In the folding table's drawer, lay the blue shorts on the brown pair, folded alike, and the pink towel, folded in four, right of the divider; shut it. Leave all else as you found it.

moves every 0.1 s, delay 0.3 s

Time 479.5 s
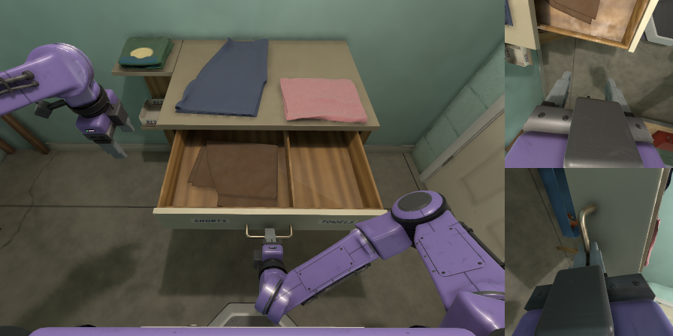C555 R512674312501552585500415552010e581608295 L421613347500599514499514401066e376552268 E500555

R501500489
hold
hold
hold
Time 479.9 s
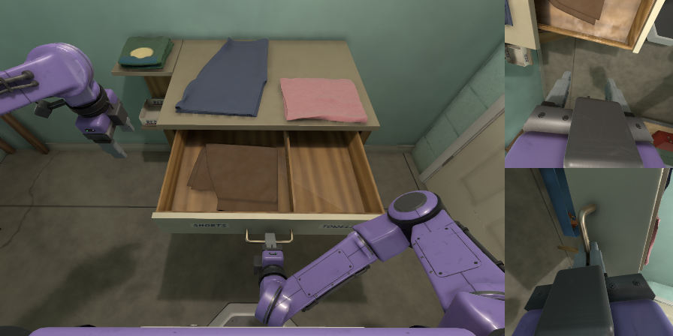C555 R512674310501552585500415552010e580609296 L421613347500599514499514401066e376552269 E500555

R501500489
R501500485
R501500482
R501500482
R501500485
hold
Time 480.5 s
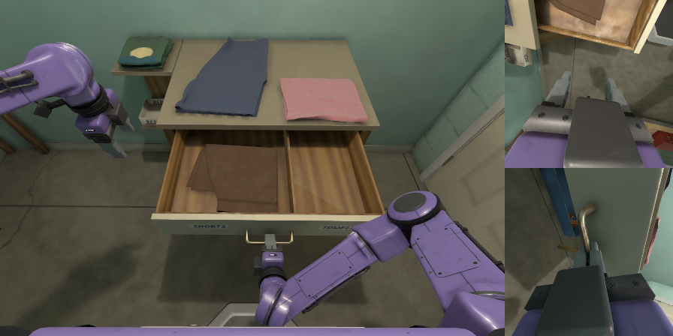C555 R512674308501552585500415552010e580610295 L421613347500599514499514401066e376552268 E500555

hold
hold
R501500489
R501500485
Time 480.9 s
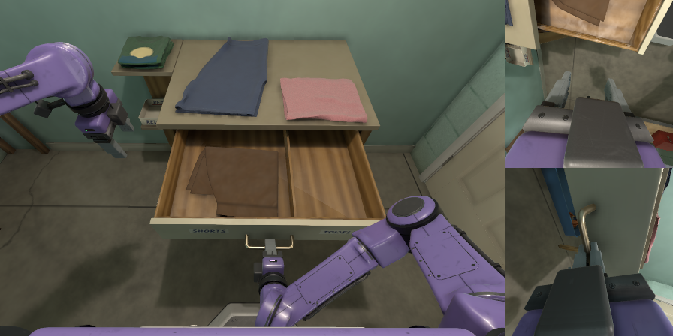C555 R512674306501552585500415552010e580611294 L421613347500599514499514401066e376552269 E500555

R501500482
R501500482
R501500485
hold
hold
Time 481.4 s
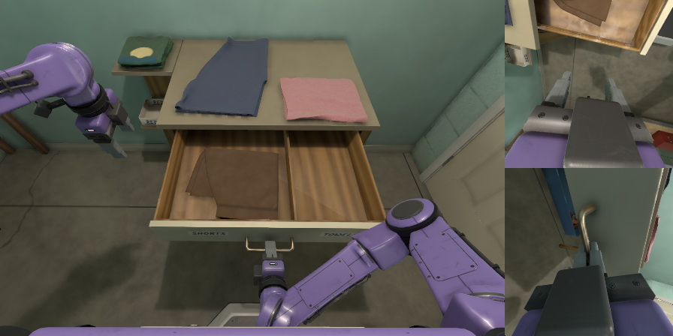C555 R512674303501552585500415552010e580613292 L421613347500599514499514401066e376552269 E500555

hold
R501500490
R501500486
R501500482
R501500481
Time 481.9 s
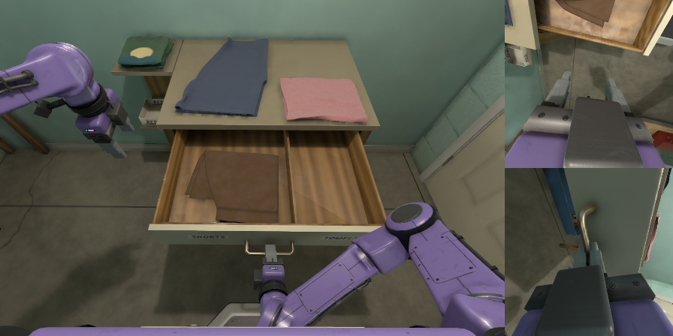C555 R512674301501552585500415552010e580614292 L421613347500599514499514401066e376552269 E500555

hold
R501500489
hold
hold
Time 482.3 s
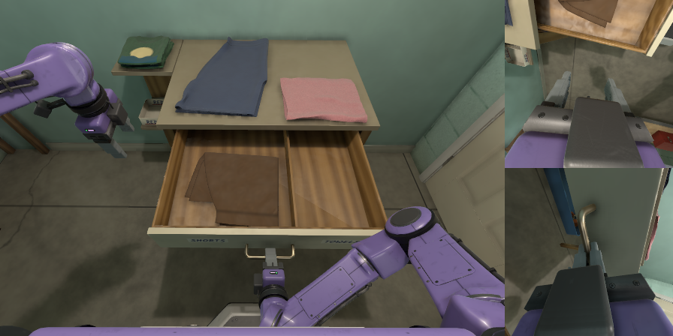C555 R512674298501552585500415552010e580616290 L421613347500599514500514401066e376552269 E500555

R500500497499500501521
R500500499
R500496495
R500492491
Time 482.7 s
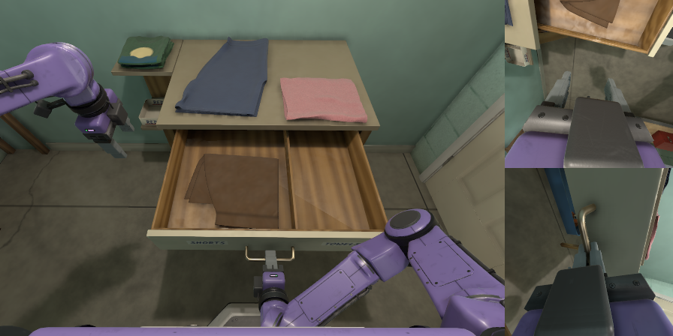C555 R512674297500553585500415553030e580617290 L421612347500599514499514401066e376552269 E500555

R500490485
R500489484
R500493487
R500496493
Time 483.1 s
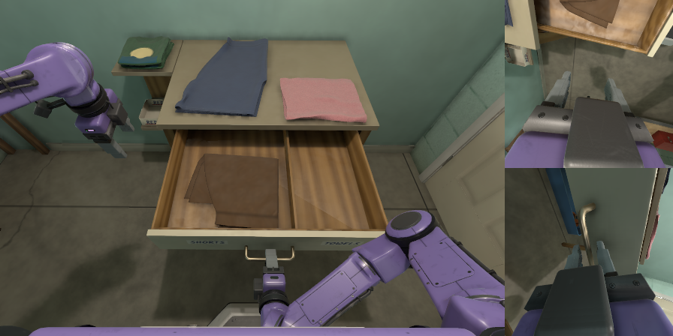C555 R512672295500553585501415553031e581618289 L421612347500599514499514401066e376552269 E500555

hold
hold
hold
hold
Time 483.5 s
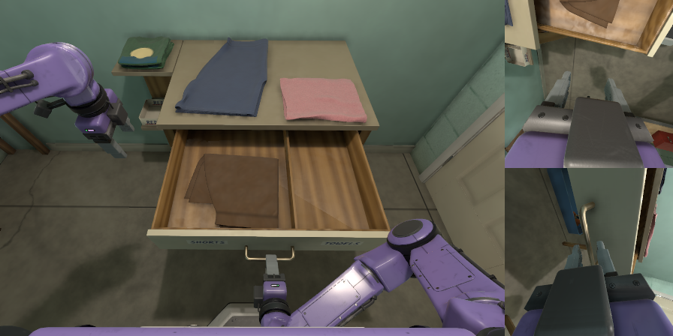C555 R512670292500553585500415553031e582620286 L421612347500599514499514401066e376552269 E500555

R500496500e500496499 L500496500e500495500
R500489500e500489499 L500489500e500489500
R500480500e500481499 L500480500e500480500
R500473500e501476500 L500472500e500475500
R500469500e502474499 L500469500e500473500
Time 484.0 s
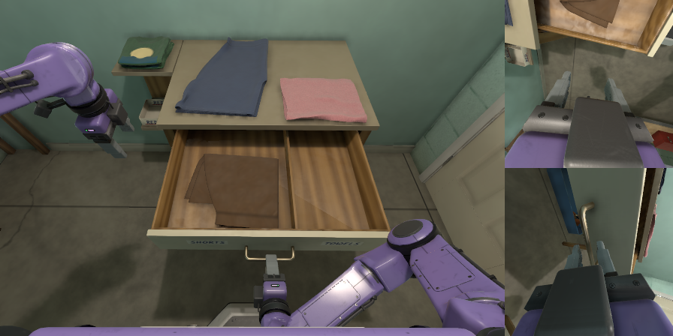C555 R512670292500553585500415553031e582620286 L421612347500599514500514401066e376551269 E500555

R500470500e501473500 L500470500e500472500
R500471500e501473500 L500472500e500472500
R500473500e500474500 L500473500e500473500
R500475500e500475500 L500474500e500474500
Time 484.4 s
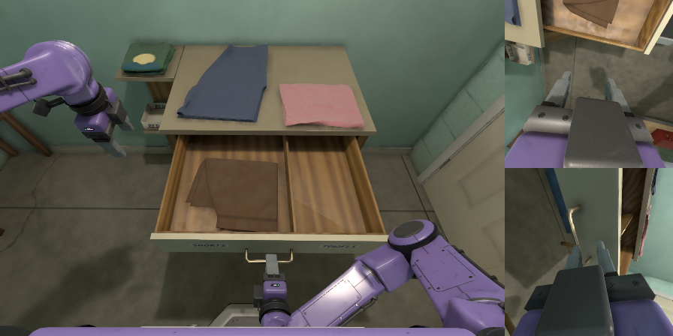C555 R512669292500553585501415553031e582619286 L421611347500599514499514401066e376550269 E500555

R500476500e500475500 L500475500e500475500
R501475500e500475500 L500475500e500475500
R500476500e499475500 L500477500e500476500
R500482500e498475501 L500482500e499478500
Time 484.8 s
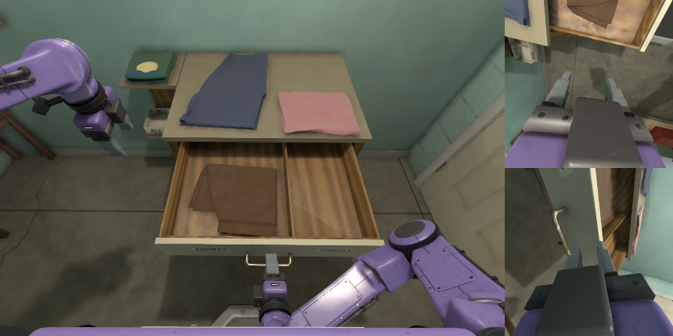C555 R512668292500553585501415553031e582619286 L421611347500599514499514401066e376550269 E500555

R500490499e497483501 L500490500e499486500
Re498492500
R500499500
hold
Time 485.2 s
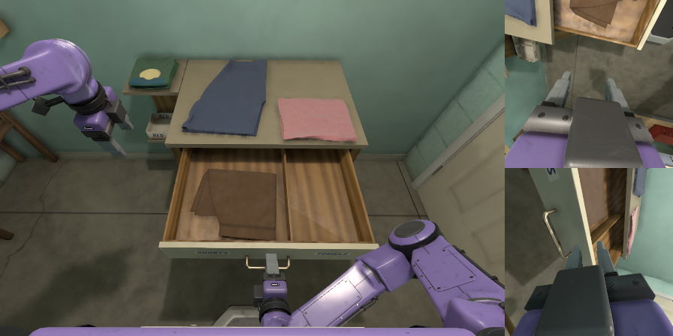C555 R512669292500553585501415553031e582619286 L421612347500599514499514401066e376551269 E500555

hold
hold
R498496516499500500504 L505510504504500500503
R496492531498500499508 L509521508508500500506
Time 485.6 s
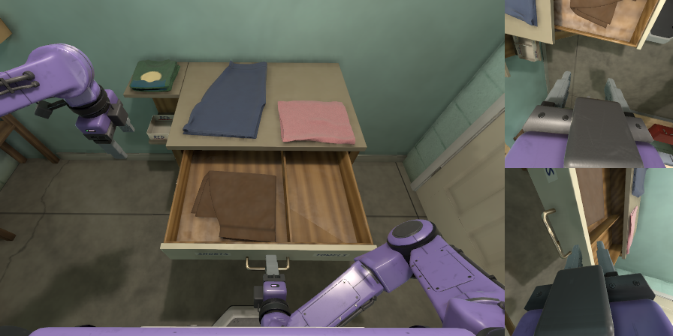C555 R512670292500553585500415553031e582620286 L421613347500599514499514401066e376552269 E500555

R494489544 L512530512511500500500
R494489546497500500505 L513531514512500500503
R493490546497500500500 L514531513512500500500
R492491546496500500508e498465521 L514530512513500500503
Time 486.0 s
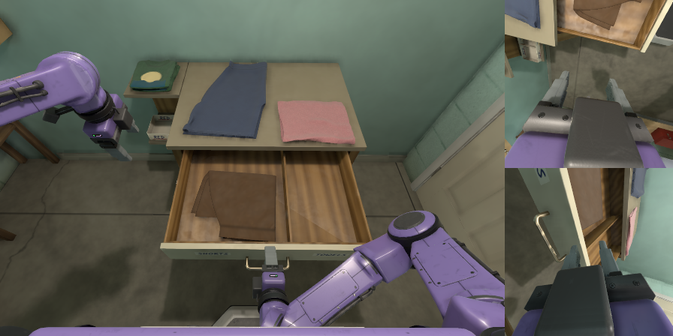C555 R510668300501554584500416554039e581614292 L423618350500598521500521402072e376554270 E500555

R490492545496500500500e497469517 L514530512513500500500
R489493546496499500509e497472514 L513530513513500499504
R488494545495499500500 L513530513512500499500
R487495545495500500508 L513531513512500500503
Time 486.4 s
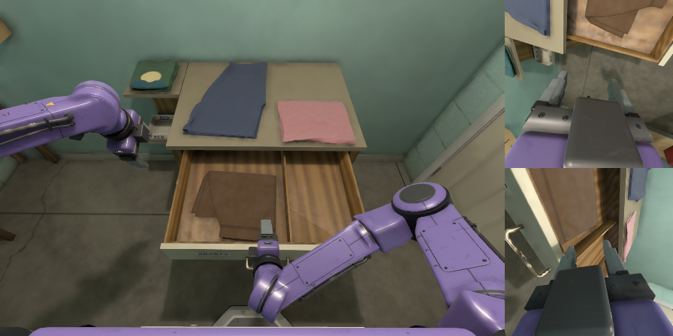C555 R507665318501558581500419558061e580602300 L429631355500593537500537407082e377557273 E500555

R487495545495500500500 L513530512512500500500
R487496545495500501509 L513530512512500500503e506517513
R487496545495500500500 L513530512512500500500e507519514
R487496545495500500508e490489505 L513530513513500500503
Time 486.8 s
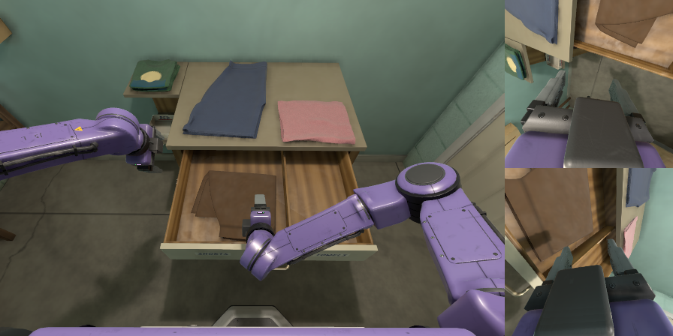C555 R503663332501562578500422562069e577593304 L433640359500588548500548412085e379560277 E500555

R487495545496500500500 L513530513513500500500
R487496545496499501508 L513530513513500499503
R487495545496499501500 L514529512512500499500
R487496542495500501500e484495503 L513527511512500500500
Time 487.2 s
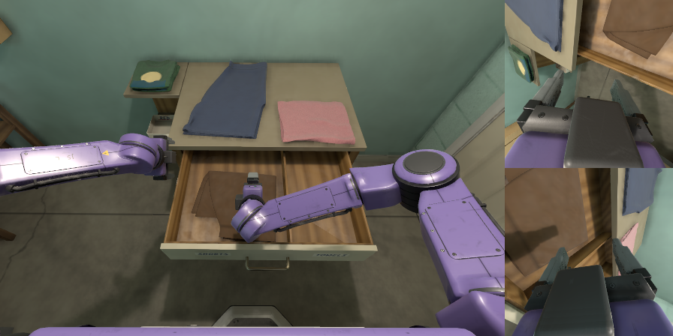C555 R499662348501567574500426567086e574589306 L437651363500580560500560420091e382567282 E500555

R491496529497500500500 L509519508
R495498514
hold
hold
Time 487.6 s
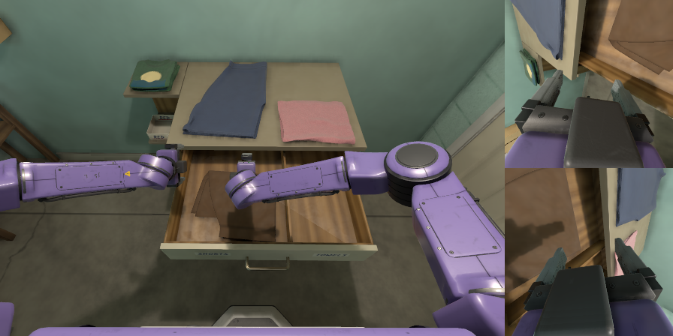C555 R494661363501570571500429570094e568586307 L442660367500572570500570428094e386574287 E500555

hold
L500500500 B501500500
B509500500
B523500500
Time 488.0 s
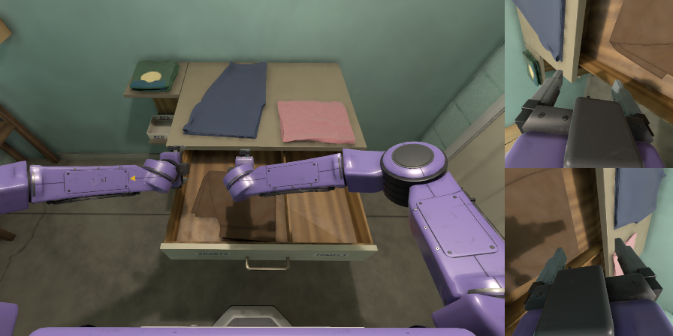C555 R494661364500570571500429570094e568586307 L442661368500571571500571429094e386575287 E500555

B538500500
B550500500
B557500500
B559500500
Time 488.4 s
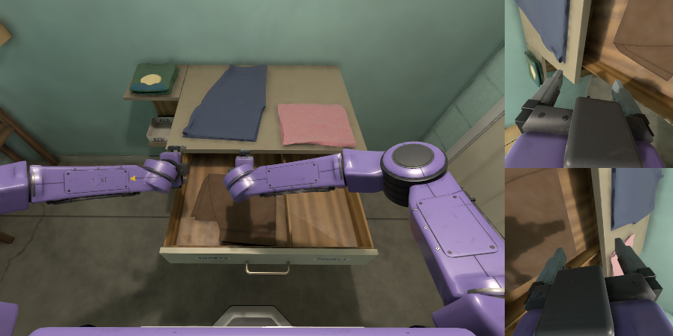C555 R494660364500570571500429570094e568587309 L442660368500570571500571430094e386575289 E500555

B554500501
B543500501
B528500500
B512500500
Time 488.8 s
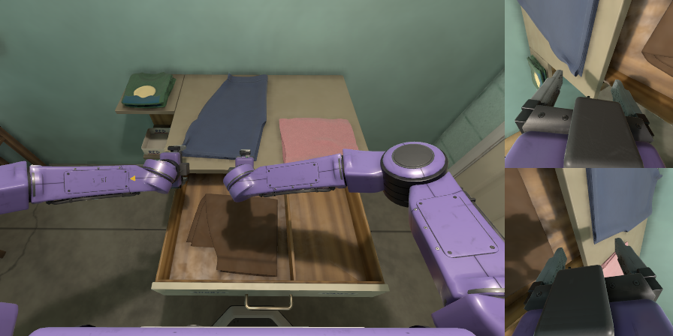C555 R494661363500571571500429571094e568586306 L442661367500571570500570429094e386575286 E500555

hold
hold
hold
hold
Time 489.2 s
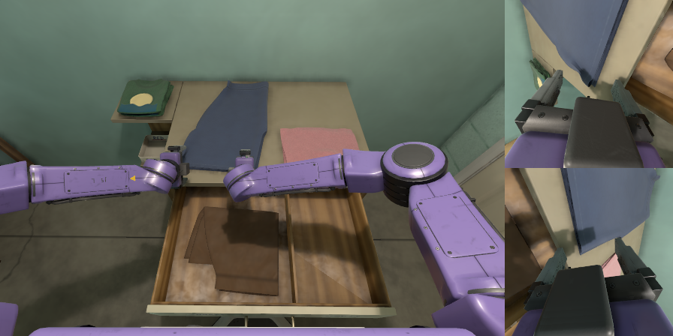C555 R494661363500571571500429571094e568586306 L442661367500571570500570429094e386575286 E500555

hold
R501503492503500500500 L502502491502500500500
R501504483505500500500 L504503480505500500500
R501508479507500500500 L505506473507500500500
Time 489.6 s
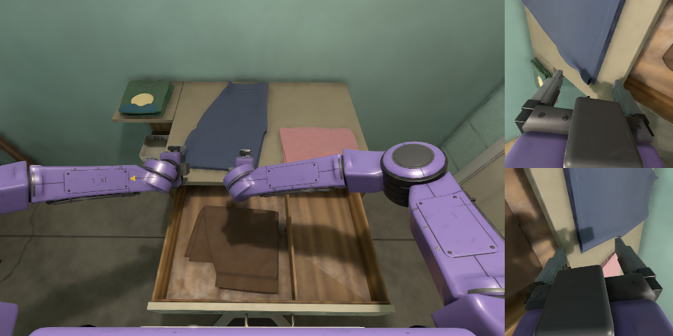C555 R494661363500571571500429571094e568586307 L442661367500571570500570429094e386575286 E500555

R501512482508500501500 L505508476508500500500
R501517488508500501500 L504514484508501500500
R501520494507500500500 L506519491507501499500e504514502
R500519500505500500500 L507521498506501499500e524491525
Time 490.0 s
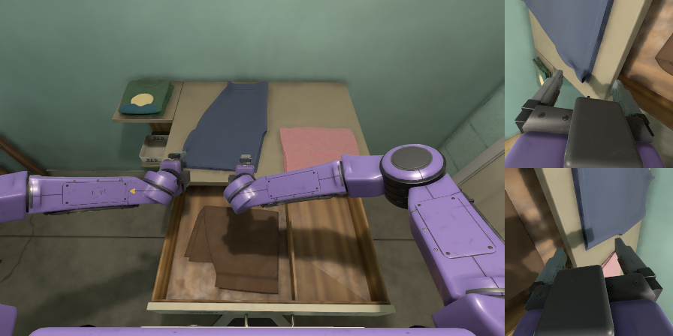C555 R494663358500565576500424565094e568589307 L443663361500566575500575434094e384578285 E500555

R500517504504500500500 L506520503504500499500e549464547
R500515508503500500500 L499515511504500501500e569448555
R501515512502500500500e493510497 L493512519503499501500e564462542
R501514517e493509498 L493512525e554480529
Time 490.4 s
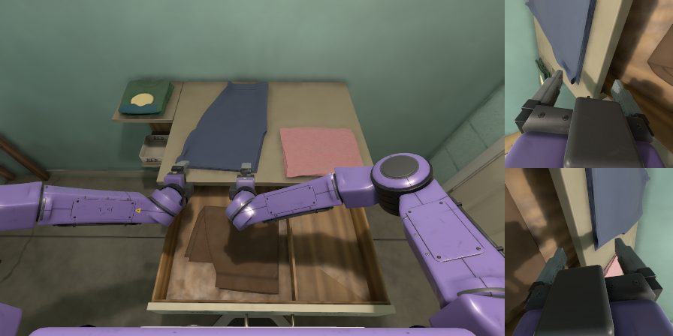C555 R495670357500559580500420559094e566593306 L446670358502560580500580440094e391577291 E500555

R500514520501500500500 L496514526e546495520
R499512523 L498514527e543498516
R500513524 L500515527e544503514
R501513522 L501514525500500501500e543504511
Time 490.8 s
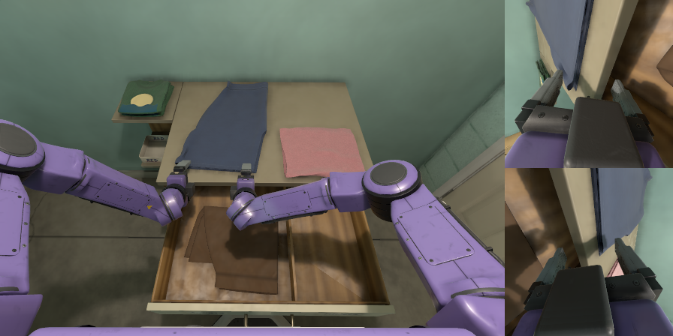C555 R494675362500558582500418558094e563596305 L444674366501558582500582442094e410567303 E500555

R501511514 L502511517e535506508
R501508506 L501508508e523503504
R500505501 L500506501e514502502
R499504499 L499505498e510504502
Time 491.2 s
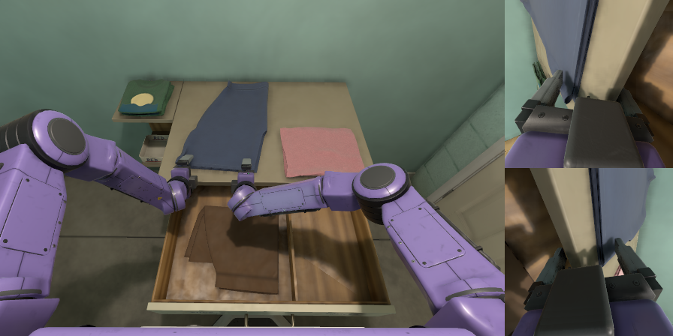C555 R494679370500557582500418557094e559598304 L444679374501557582499582443094e425569307 E500555

L500503499e508502501
R500502500
hold
hold
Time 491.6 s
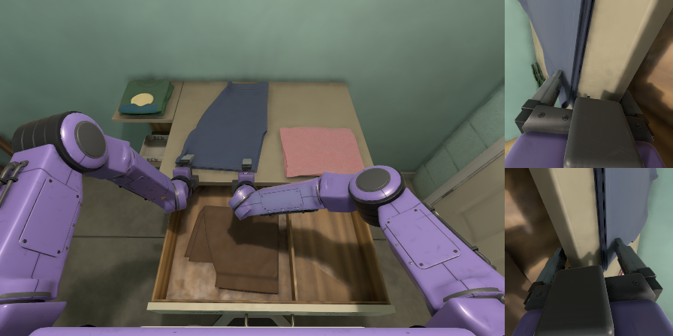C555 R494681370500557582500418557094e558599304 L444682375500557582499582443094e429570308 E500555

hold
R500501500
R500502500 L500502500
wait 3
R500501497 L500502497
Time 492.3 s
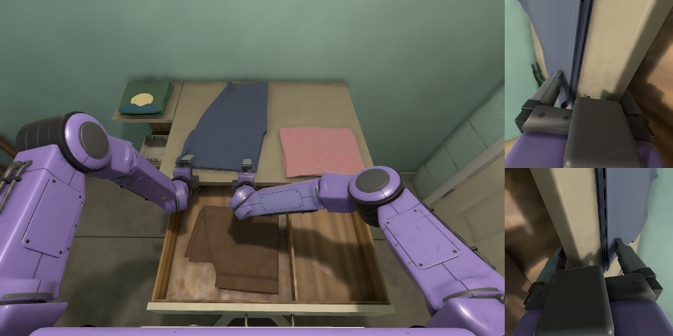C555 R494681371500557582500418557094e558599304 L444681375500557582499582443094e430570309 E500555

R500501494 L500502493
R500501492 L500502490
R500501491 L499501488
R500501489 L499501487
R500501489 L499501487
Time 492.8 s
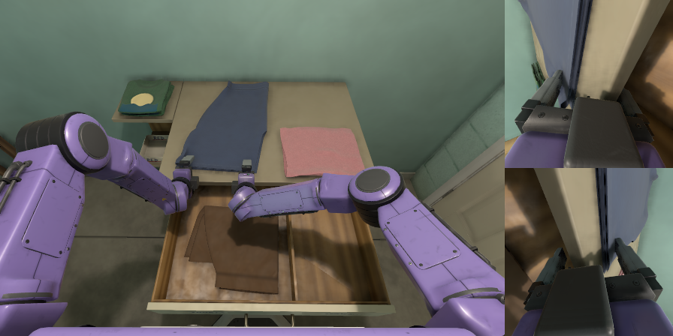C555 R494681369500557582500418557094e558599304 L444681373500557582499582443094e429570308 E500555

R500501492 L500502490
hold
hold
hold
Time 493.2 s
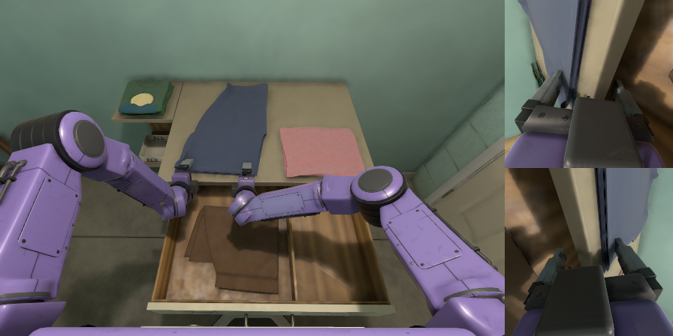C555 R495681366500557582500418557094e559599304 L444681369500557582499582443094e428569308 E500555

R499501493 L499501492
R499501487 L499501485
R499501483 L499501479
R500501482 L500501478
R500501482 L500501478
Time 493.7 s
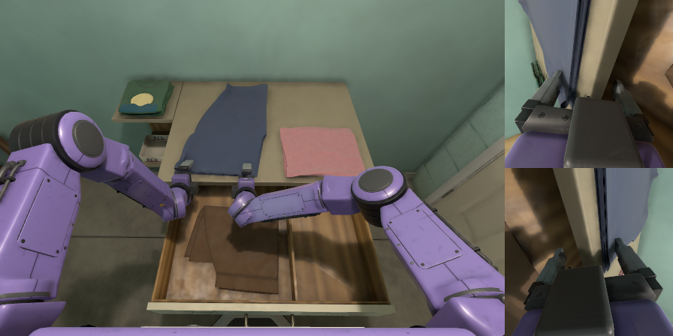C555 R494681364500557582500418557094e560599303 L444681368500557582499582443094e427569308 E500555

R500501482 L500501478
R500501482e506506497 L500502478
R500501482e505506497 L500501478
R500501482 L500501478
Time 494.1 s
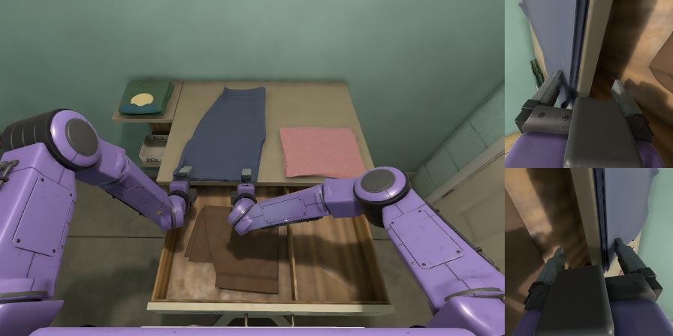C555 R494681359500557582500418557094e561600303 L444681360500557582499582443094e426568308 E500555

R500501484499500500482 L499501480499500500482
R500497490 L499497488
R500493498499500500466 L499494495499500499471
R500494502 L499494501498500500500
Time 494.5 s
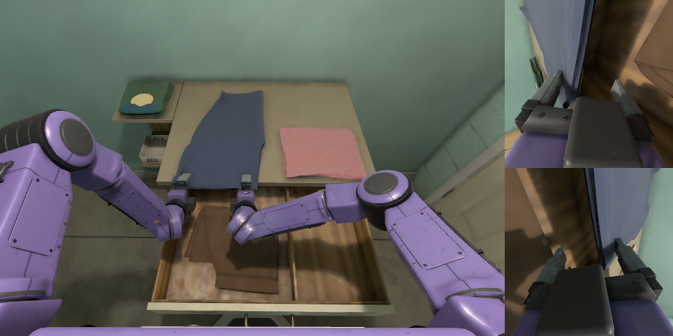C555 R494681353500557582500418557094e563602303 L444681353500557582499582443094e424568308 E500555

R500491509499500500482 L500492508498500500482
R500487508 L500488507
R501487506500500500490 L501486506499500500484
R501487506500500500490 L500487506500500500500
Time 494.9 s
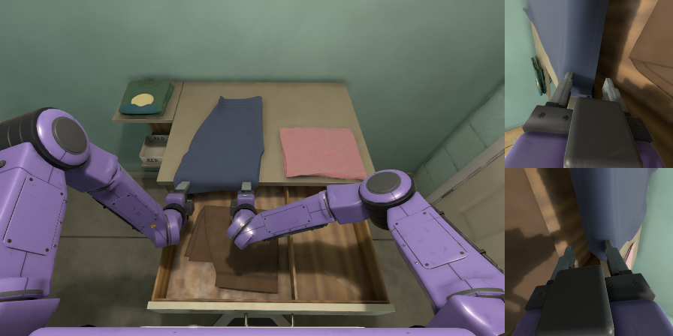C555 R494679351500557582500418557044e564600304 L444679352500557582500582443044e423565307 E500555

R500488505500500500490 L500488505500500500490
R500489504500500500482 L500490504500500500488
R500491503500500500490 L500491503500500500486
R500493503500500500494e502500500 L500493503
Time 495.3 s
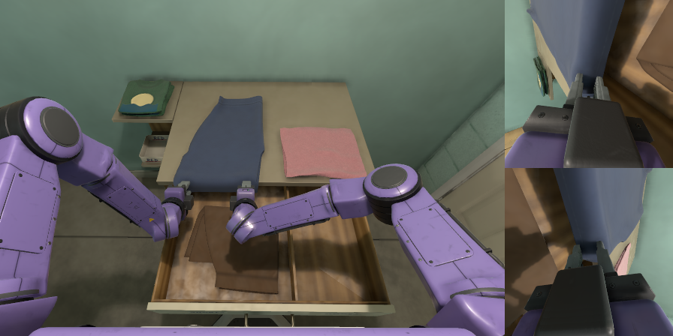C555 R494674353500557582500418557030e565597304 L444674353500558582499582442015e423561307 E500555

R500496502500500500488
R500498501 L500498502
hold
hold
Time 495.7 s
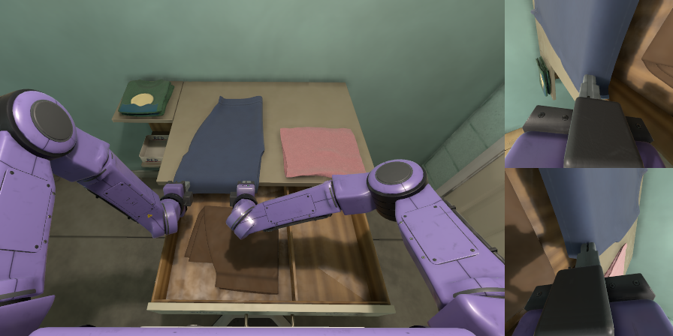C555 R494671354500557582500418557000e566596305 L444671355500558582500582442000e423558306 E500555

R500500500
hold
hold
hold
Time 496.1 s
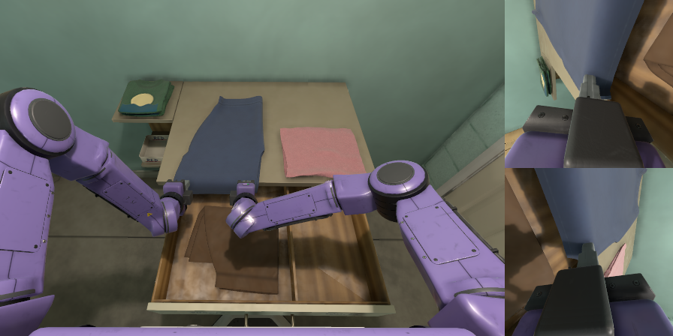C555 R494671355500557582500418557000e566596305 L444671355500558582500582442000e423558306 E500555

hold
hold
hold
hold
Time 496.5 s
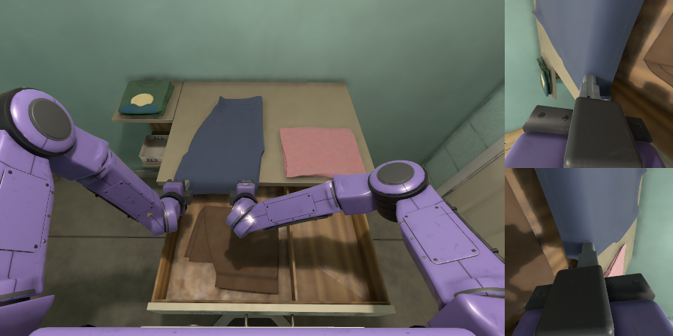C555 R494671355500557582500418557000e566596305 L444671355500558582500582442000e423558306 E500555

hold
hold
hold
hold
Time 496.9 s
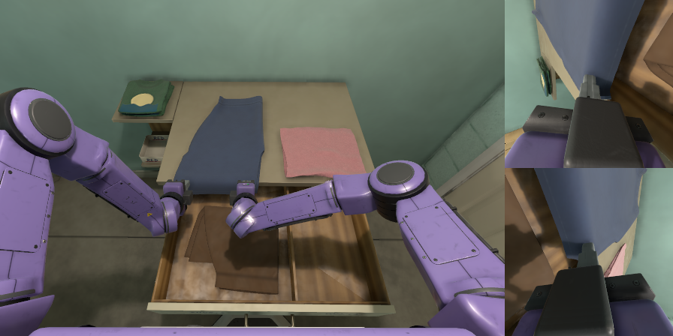C555 R494671355500557582500418557000e566596305 L444671355500558582500582442000e423558306 E500555

hold
hold
hold
hold
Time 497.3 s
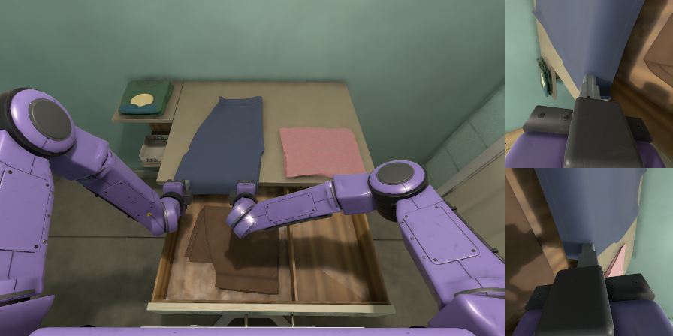C555 R494671355500557582500418557000e566596305 L444671355500558582500582442000e423558306 E500555

hold
R500500499495501500528 L500499498495500500528
R500500499490501499540 L500500498491499500540
R500501501487500500540 L500501500487499500540
R500504503487500500519 L501504502487500500519
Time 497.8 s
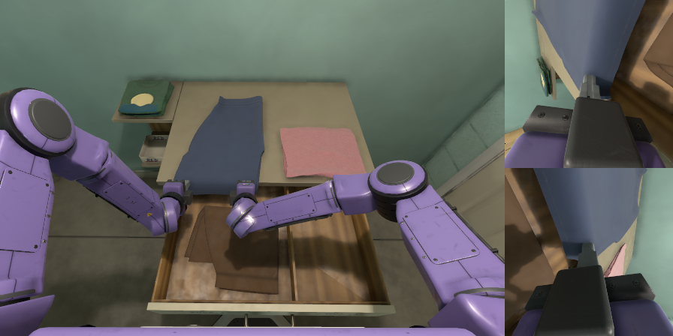C555 R495671354500560580501420560022e566596305 L444671355500560580500580440022e423558306 E500555

R500507506490500500500 L500506506490500500500
R500508508 L500509508
R500509508 L500509509
R500509508 L500508508
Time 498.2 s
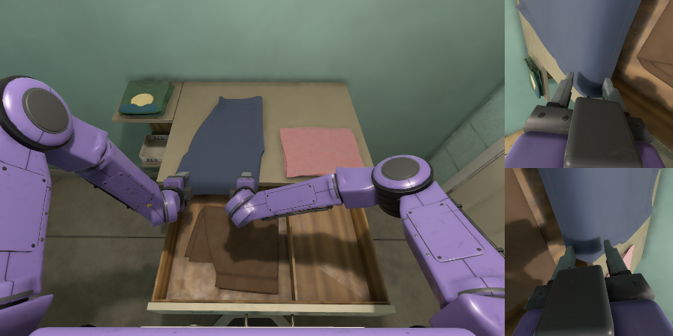C555 R494672355501570572500428570056e566593306 L444672355500570572500572430056e426553305 E500555

L500505505
L500502503
hold
R500500500500500500497 L500500499500500500497
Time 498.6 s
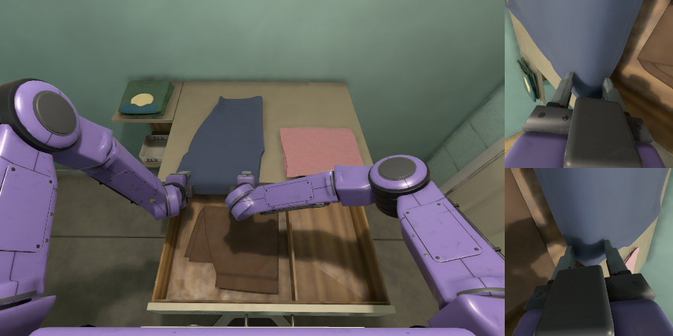C555 R494675358501571570500430571056e565594305 L444675358500571571500571429056e427555306 E500555

hold
R500500500500500500497 L500500500
hold
R500500500500500500497
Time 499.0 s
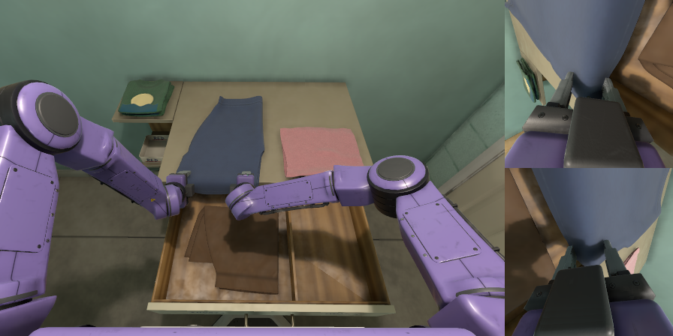C555 R494675358501571570500430571053e565594306 L444675358500571571500571429056e427555306 E500555

L500500500500500500497
R500500500500500500497
L500500500500500500497
R500500500500500500497
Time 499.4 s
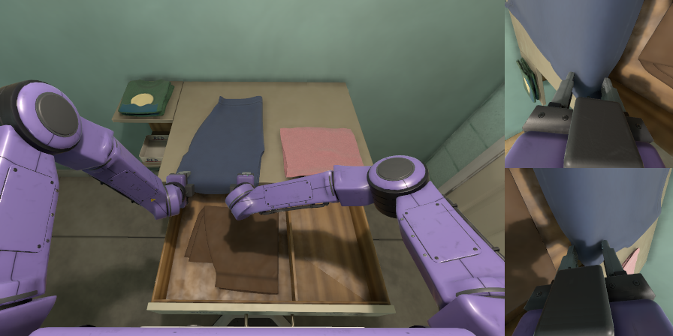C555 R494675358501571570500430571048e565594305 L444675358500571571500571429050e427555306 E500555

L500500499500500500497
R501500500500500500497
L500500499500500500497
R500501499500500500497
